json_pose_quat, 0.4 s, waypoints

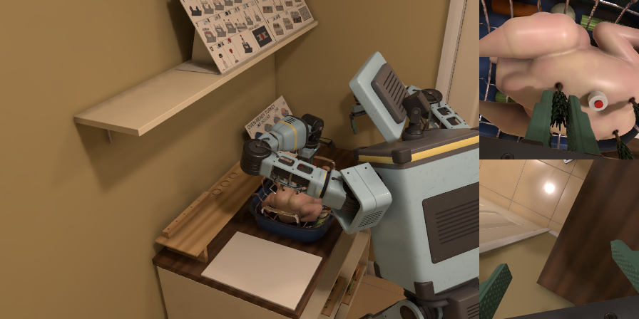R 593 -204 226, -27 -10 -96, 21 96 -16, 110. L 409 215 209, 3 6 -100, -61 79 3, 16. Base. Camera -855 936 1097, 82 -29 -49, -36 -93 -7
{"right": {"position": [0.593, -0.204, 0.226], "rotation": [0.131, -0.117, -0.982, 0.064], "gripper": 0.110}, "left": {"position": [0.409, 0.215, 0.209], "rotation": [0.023, -0.322, 0.946, 0.023], "gripper": 0.016}, "base": [0.000, 0.000, 0.000]}

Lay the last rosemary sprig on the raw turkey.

{"left": {"gripper": 0.034}}
